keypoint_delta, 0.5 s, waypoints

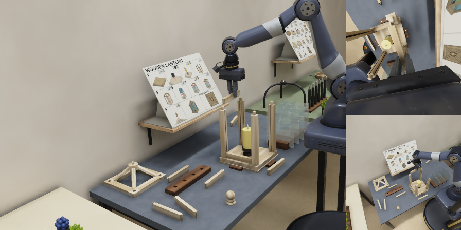R 236 435 1557, 3 100 4, -75 0 66, 13. Base. Camera 1462, -3 31 95, 100 9 0

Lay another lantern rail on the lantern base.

R501522500490500509510500492 B500500500
